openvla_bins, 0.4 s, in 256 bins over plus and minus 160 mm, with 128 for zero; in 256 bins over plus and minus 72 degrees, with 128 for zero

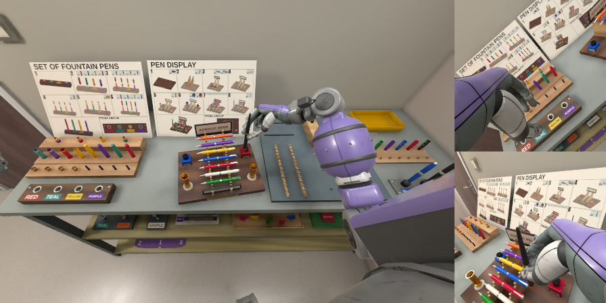R 67 -55 563, -63 69 35, -44 -69 58, 6, tips 15 37 124, 24 59 125, 7 57 126, -10 42 56. L -501 50 380, 0 64 77, -16 76 -64, 28, tips 15 -25 124, 24 -68 125, 6 -68 125, -10 -40 66. Base. Head -21 50. Camera 590, 0 -64 -77

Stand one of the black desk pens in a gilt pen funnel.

48 153 108 128 104 99 0 128 128 128 128 128 128 128 128 128 128 128 128 128 128 128 128 128 128 75 128 128 128 128 128 128 128 128 128 128 128 128 128 128 128 128 128
